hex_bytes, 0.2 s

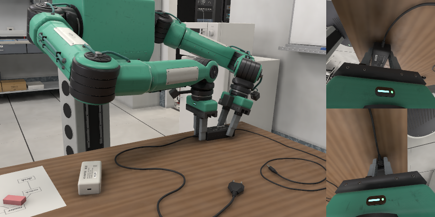R 124 343 914, 1 100 0, -43 0 90, 19. L 212 339 957, -32 94 -15, 43 0 -90, 47. Base. Camera 360, 1 27 96, 100 -2 0

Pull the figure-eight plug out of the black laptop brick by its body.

8457FD8037FA80D802FFF800800800800800800AA8800800800
